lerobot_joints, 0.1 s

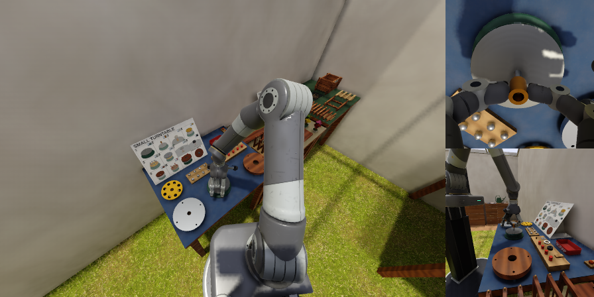R joints 10 40 31 123 -49 32 -125, 473 134 887, -2 2 -100, -98 19 2, 17, tips 0 -23 157, 30 94 176, 0 17 160, -30 95 176. Torso joints 837. Base. Camera 18 150 1703, 66 -6 -75, -9 -100 0
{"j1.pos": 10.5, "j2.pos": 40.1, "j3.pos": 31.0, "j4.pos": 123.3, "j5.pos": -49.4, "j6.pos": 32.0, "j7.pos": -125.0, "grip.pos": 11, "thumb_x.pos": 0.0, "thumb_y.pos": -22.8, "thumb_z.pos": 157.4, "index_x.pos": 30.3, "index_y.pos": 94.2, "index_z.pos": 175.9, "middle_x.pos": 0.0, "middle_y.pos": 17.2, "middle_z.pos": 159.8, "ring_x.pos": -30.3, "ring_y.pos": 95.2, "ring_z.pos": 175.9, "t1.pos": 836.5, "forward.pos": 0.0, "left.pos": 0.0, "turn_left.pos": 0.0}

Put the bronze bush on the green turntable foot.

{"j1.pos": 9.2, "j2.pos": 41.5, "j3.pos": 29.5, "j4.pos": 123.0, "j5.pos": -50.5, "j6.pos": 30.4, "j7.pos": -123.3, "grip.pos": 1, "thumb_x.pos": 0.0, "thumb_y.pos": -19.2, "thumb_z.pos": 155.4, "index_x.pos": 30.3, "index_y.pos": 94.0, "index_z.pos": 176.0, "middle_x.pos": 0.0, "middle_y.pos": 9.7, "middle_z.pos": 156.5, "ring_x.pos": -30.3, "ring_y.pos": 95.0, "ring_z.pos": 176.0, "t1.pos": 836.6, "forward.pos": 0.0, "left.pos": 0.0, "turn_left.pos": 0.0}
